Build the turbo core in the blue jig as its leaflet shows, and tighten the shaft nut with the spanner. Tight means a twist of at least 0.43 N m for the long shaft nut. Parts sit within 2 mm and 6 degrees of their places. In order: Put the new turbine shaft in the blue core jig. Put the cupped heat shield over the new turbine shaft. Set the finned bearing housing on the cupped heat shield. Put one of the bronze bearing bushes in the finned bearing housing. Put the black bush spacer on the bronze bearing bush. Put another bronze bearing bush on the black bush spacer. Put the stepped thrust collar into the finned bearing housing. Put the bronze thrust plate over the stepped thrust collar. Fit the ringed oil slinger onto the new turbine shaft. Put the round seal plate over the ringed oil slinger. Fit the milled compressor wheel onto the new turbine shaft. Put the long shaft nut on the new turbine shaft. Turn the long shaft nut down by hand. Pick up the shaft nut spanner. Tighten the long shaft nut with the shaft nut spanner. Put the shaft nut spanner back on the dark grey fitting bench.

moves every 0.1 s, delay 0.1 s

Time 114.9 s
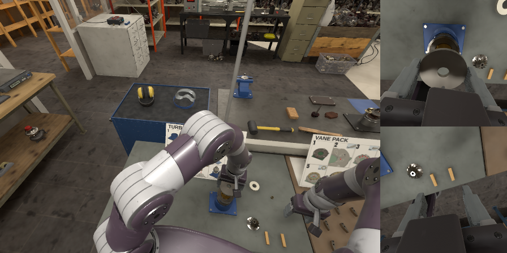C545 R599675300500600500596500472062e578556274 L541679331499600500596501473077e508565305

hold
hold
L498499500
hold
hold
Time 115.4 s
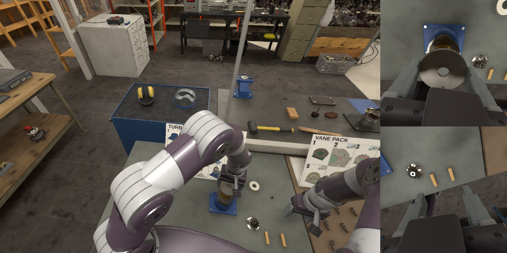C545 R599676300500600500596500472062e578556274 L541679331499600500596501473077e508565305

hold
L499502499
L499506499
L499509499
L499511499
L499518499
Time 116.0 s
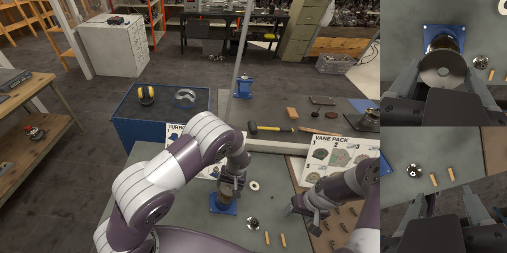C545 R599676300500600500596500472062e578556274 L541681331499600500596501473077e509567306

L499525500
L498526500
L498522500
L498516499
L499510499
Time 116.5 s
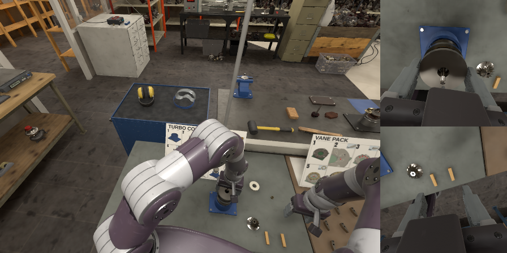C545 R599676300500600500596500472062e578556274 L541693332499600500596501473077e513575309

L499505499
L499503499
hold
hold
L499502499500500500515
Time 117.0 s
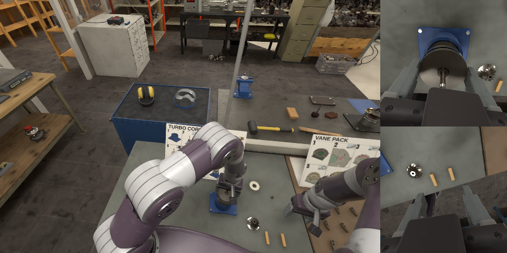C545 R599676300500600500596500472062e578556275 L541697332500600500596500473077e514578310

hold
hold
hold
hold
hold
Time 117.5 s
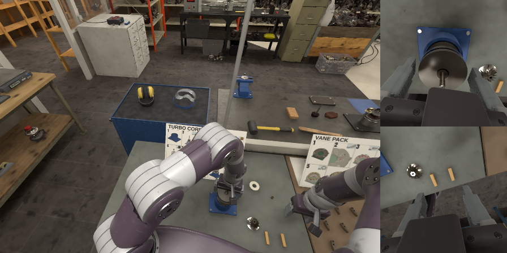C545 R599676300500600500596500472062e578556274 L541698331499600500596500473092e514578310

hold
R493508502500499500500 L498487500
R486517504500498500500 L498474499
R478528506500496500500 L497460499
R473534507501495500500 L493454499500500500460
R470538508501494500500 L477460501500500500460
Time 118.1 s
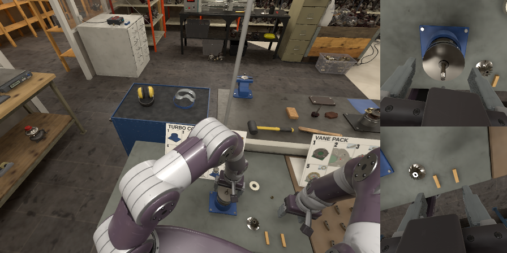C545 R595680301500600500597500474062e578561279 L541691331500600500596500473092e511571308

R468539508501494500500 L459472502500500500469
R468539508501494500500 L447484503
R470537508501494500500 L444491503
R475531506501495500500e486530515 L443496502e483492503
R482523505501496500500 L444498502
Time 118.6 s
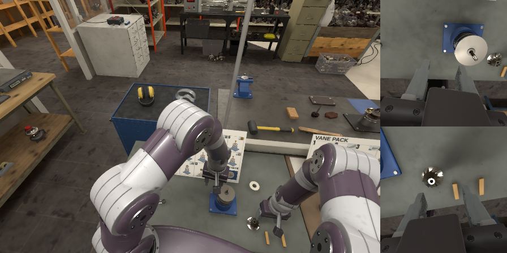C545 R580703306500600499599500485062e574577294 L522675333501600500596499473046e496558306

R490512502 L443499502500501501500
L443501502
L444502502
L446502502
R499499500 L454501502500500502500
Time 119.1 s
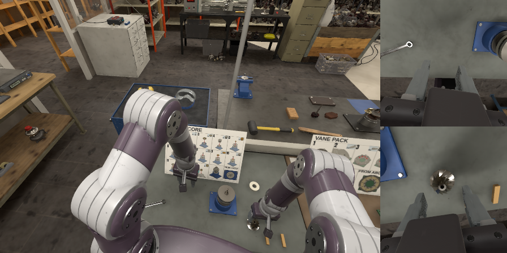C545 R575710307500600500599500489062e571583296 L494676335501600500596499472046e481554309

L466501501
L481501500
L492500499
hold
hold
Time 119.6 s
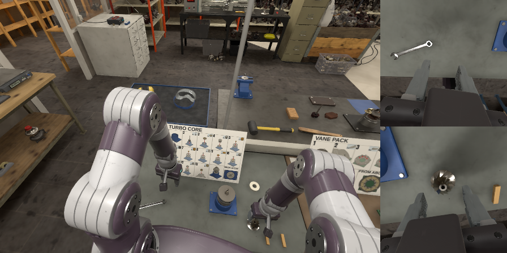C545 R575710307500600500599500489062e571583296 L479676335500600500596500472046e473553311

hold
hold
R500500500
hold
hold
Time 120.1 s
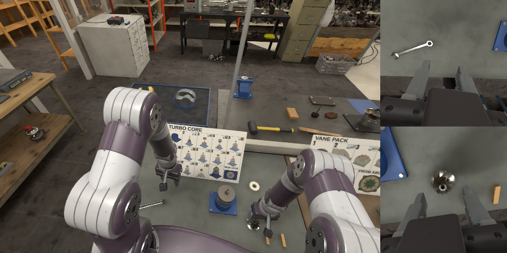C545 R575710307500600500599500489062e571583296 L479676335500600500596500472046e473553311

hold
R498508498
R497517497
R498522497
R499521498
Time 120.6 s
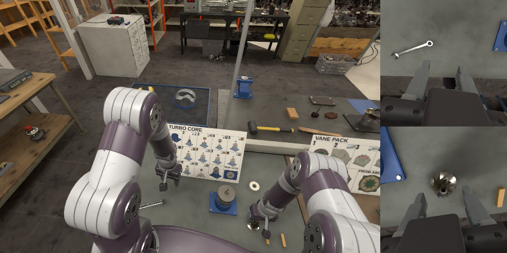C545 R575713307500600500599500489062e571587297 L479676335500600500596500472046e473553311

R500516499
R500510499
R500506499
R499504499
hold
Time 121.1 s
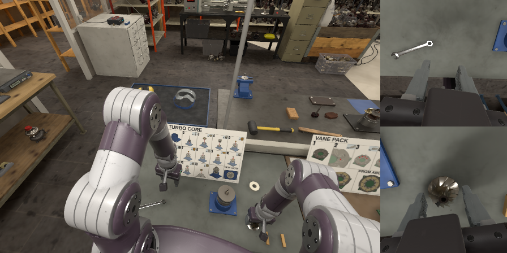C545 R574722307500600500599500489062e571595296 L479676335500600500596500472046e473553311

hold
hold
R500499499500500500460
R500499499500500500460
R500499499500500500460
R500499499500500500490
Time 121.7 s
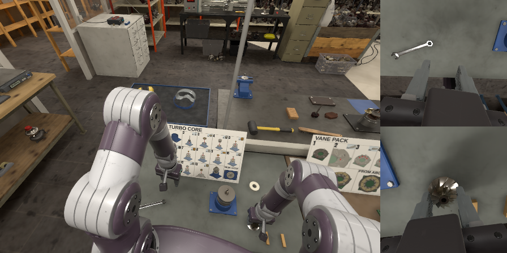C545 R574722307500600500599500489041e571595296 L479676335500600500596500472046e473553311

R500499499500500500490
R500500499500500500490
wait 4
R499487499e501487504 Le500500499
R499473500
R499459501
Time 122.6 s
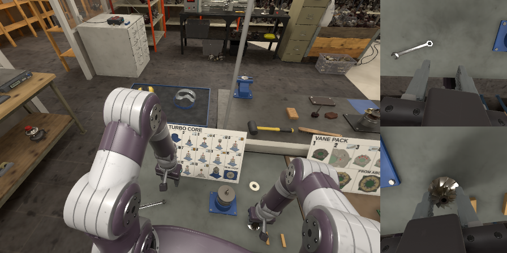C546 R574719306500600500599500489040e571594297 L479677335500600500596500472046e473554310

R498452500
R495447501
R493447503
R490448506
R487449509
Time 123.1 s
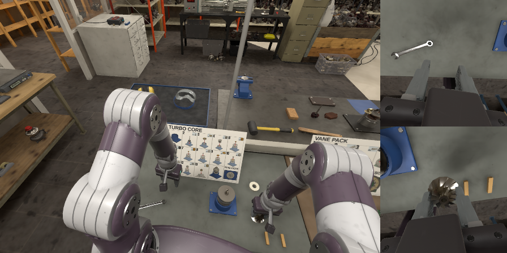C545 R572694308500600501599500489040e568571291 L479677335500600500596500472046e473554310

R480452513
R473458518
R465471523
R460484528
R457497530
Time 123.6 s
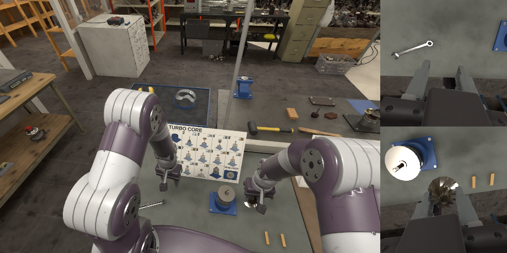C545 R560674318501600500599499489040e558556283 L479677336500600500596500472046e473554311

R458506529
R465510524
R474510517
R486506508
R495501502
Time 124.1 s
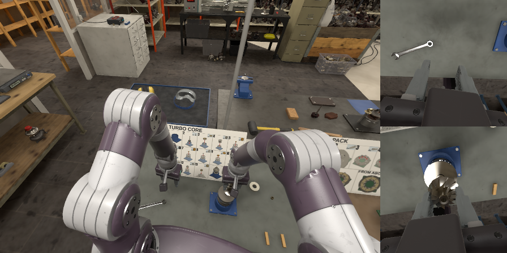C546 R543678330501600499599499489040e548562291 L479677335500600500596500472046e473554310

L501499498
R500499499
hold
R500502500
R500504499
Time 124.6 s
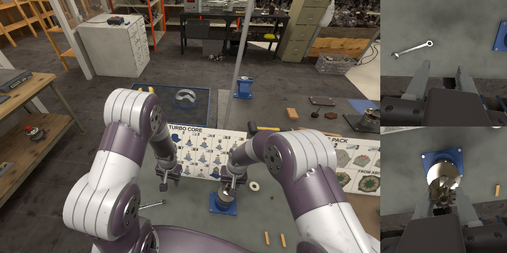C545 R542678330500600500599500489040e547562292 L479677335500600500596500472046e473554310

R501506499
R500506499
R500506499
R500505498
hold
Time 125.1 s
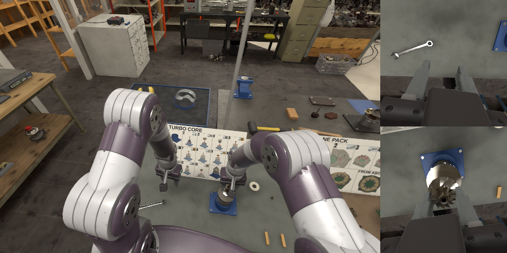C545 R542682330500600500599500489040e547565293 L479677335500600500596500472046e473554310

hold
R500499499
hold
R500500499
R500505499
R500510499
R500514499
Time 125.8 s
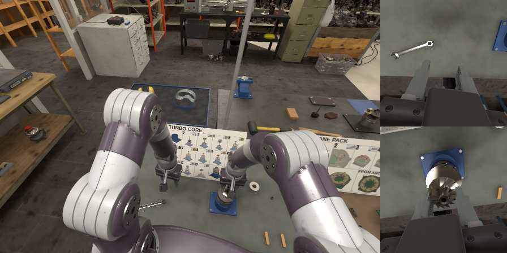C545 R542683330500600500599500489040e547566294 L479677335500600500596500472046e473554310

R500515499
R500512498
R500508498
R500505498
R500503499
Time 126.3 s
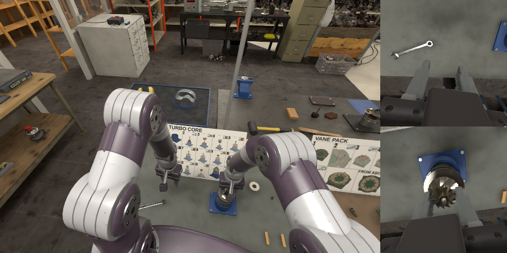C546 R542690330500600500599500489040e546570297 L479677335500600500596500472046e473554310

hold
hold
R500501499500500500518
hold
hold
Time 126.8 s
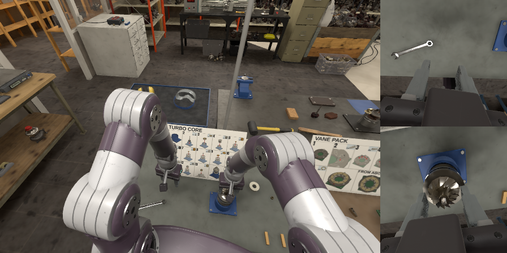C545 R542691330500600500599500489057e546571298 L479677335500600500596500472046e473554310

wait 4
R501499499
hold
R501499498
hold
hold
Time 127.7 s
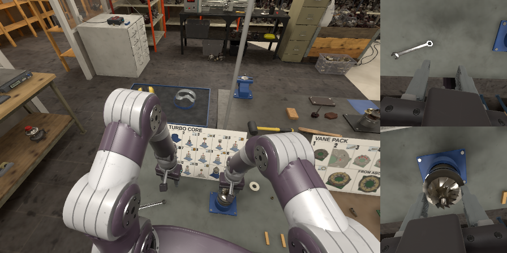C545 R542691330500600500599500489058e546571298 L479677335500600500596500472046e473554310

hold
R500487499
R502474499500499500472
R509463500500496500500
R519462500500492500500
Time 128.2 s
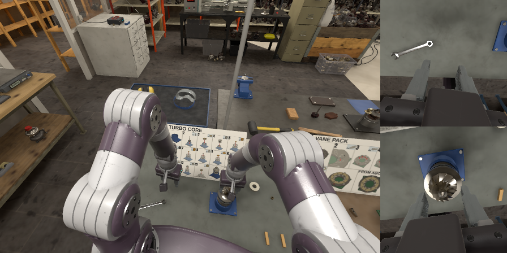C546 R543684330500600500600500490043e547568295 L479677335500600500596500472046e473554310

R534476502500489500500
R547497504499488500500
R552513505499488499500
R552522505500488499500
R550526504500488499500
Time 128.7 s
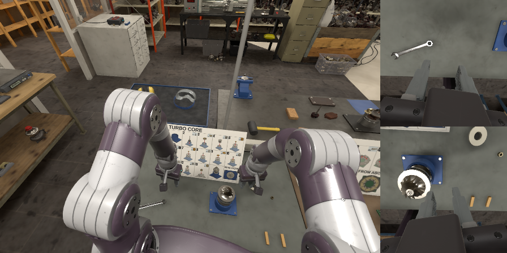C545 R563679333499600500600501509030e557563293 L479677335500600500596500472046e473554310

R548528503500488499500
R547530503501488499500
R546532503501488499500
R546533503500488498500
R545535503500488498500
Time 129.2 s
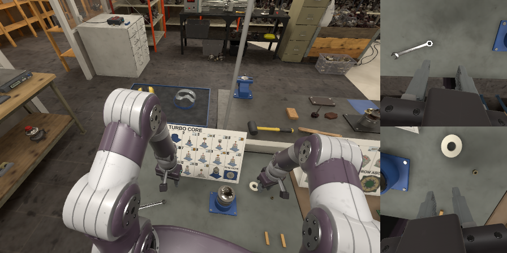C545 R587695335499600500595501530030e573576300 L479677335500600500596500472046e473554310

R542535503501488499500
R538536502501488499500
R529532502501490499500
R519527501501492498500
R509515500
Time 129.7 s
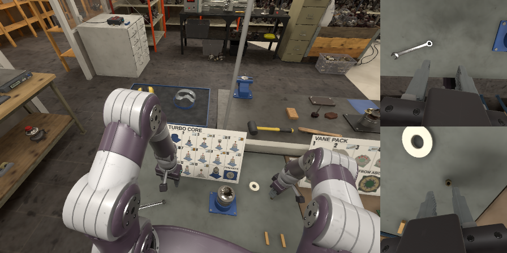C546 R604711336498600500588502547030e586594304 L479677335500600500596500472046e473554310

R503505499
R500500499
R499500499500500500500
hold
R500499499
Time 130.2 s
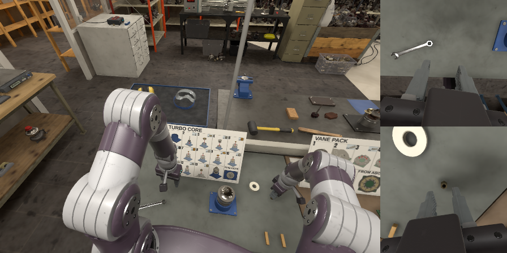C545 R607715337500600500586500551030e588599305 L479677335500600500596500472046e473554310

R500500499500501500500
R500506499500506500500
R500514500500511500500
R500519500500514500500
R500519500500514500500
R500515499501509500500
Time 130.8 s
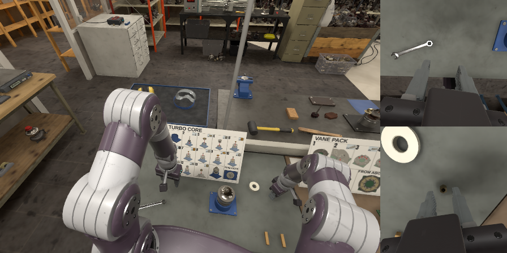C545 R607721337500600500592501539030e589603306 L479677335500600500596500472046e473554310

R499510499
R499505499
R499502499
R500501499
hold
